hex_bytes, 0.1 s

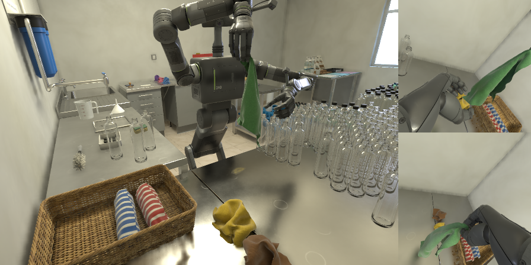R 159 44 759, 2 100 -7, -21 -6 -98, 0, tips 14 47 122, 18 57 126, 4 53 124, -13 50 122, -27 52 109. L 295 253 860, -88 31 -35, -37 0 93, 42, tips 15 -18 124, 21 -75 125, 4 -75 125, -13 -76 121, -27 -78 109. Base. Camera 604, -2 38 93, 100 4 0

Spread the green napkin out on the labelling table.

8188027F98298388AAFFF800800800800800800800800800800800800800800800800800800800800800903800800800800800800800800800800800800800800800800800800
